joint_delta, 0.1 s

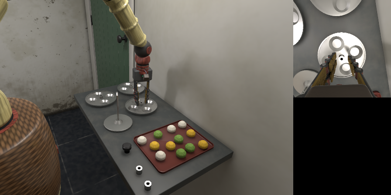R joints -6 40 28 76 -1 37 -59, 677 62 806, 0 -1 -100, 91 -42 0, 38. Torso joints 244. Base. Camera 88 -620 1323, 59 64 -49, 75 -66 4

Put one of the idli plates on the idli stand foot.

R499507502497498493502474 B500500500
